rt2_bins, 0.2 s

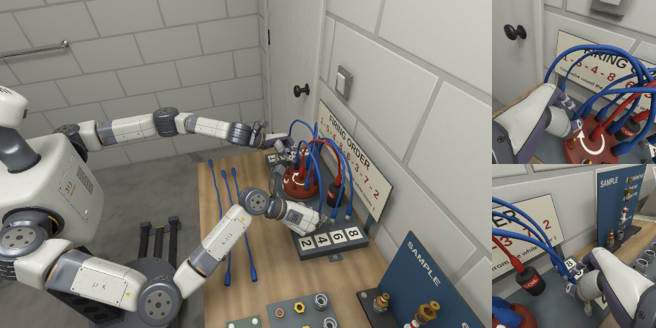R 811 -238 931, 64 36 -68, 52 -86 4, 6, tips 17 32 124, 16 61 125, 7 45 62, -10 43 56, -22 42 51. L 831 -7 962, 50 -58 -65, -76 -65 0, 6, tips 17 -31 124, 16 -60 126, 7 -45 63, -10 -43 56, -22 -42 50. Base. Camera 552 -660 1580, 11 74 -67, 97 -24 -10

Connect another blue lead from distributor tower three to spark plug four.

0 127 127 128 128 128 128 216 127 124 129 128 132 128 128 127 132 128 126 130 128 127 131 127 129 129 128 128 128 213 127 132 128 128 122 127 128 130 131 128 129 131 128 130 132 128 128 128
